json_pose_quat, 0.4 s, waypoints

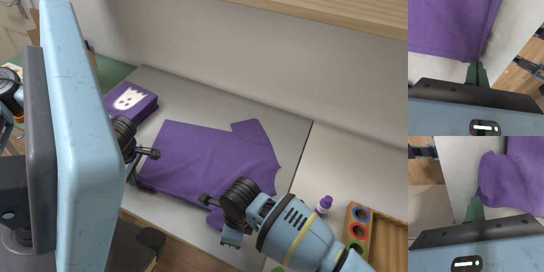R 359 -260 14, 0 0 -100, 99 13 0, 0. L 403 72 26, 0 0 -100, -99 -12 0, 3. Base. Camera 55 -296 743, 62 25 -74, 39 -92 2
{"right": {"position": [0.359, -0.260, 0.014], "rotation": [0.001, -0.660, -0.751, -0.001], "gripper": 0.000}, "left": {"position": [0.403, 0.072, 0.026], "rotation": [0.003, 0.749, -0.663, 0.000], "gripper": 0.003}, "base": [0.000, 0.000, 0.000]}

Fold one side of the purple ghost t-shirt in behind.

{"right": {"position": [0.351, -0.263, 0.012], "rotation": [0.001, -0.660, -0.751, 0.000]}, "left": {"gripper": 0.005}}
